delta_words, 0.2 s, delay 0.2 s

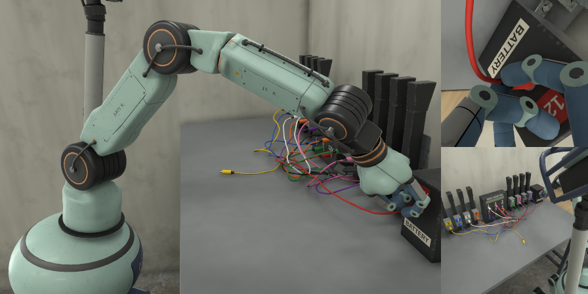R 342 358 586, 58 81 8, 80 -59 14, 19, tips 0 29 102, 9 -8 132, -8 -10 131. Base. Camera 447, -2 33 94, 100 6 0

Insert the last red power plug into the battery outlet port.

R left 12 down 1 near 1 tipaway 0 close 6t500500500i484506493m516507493
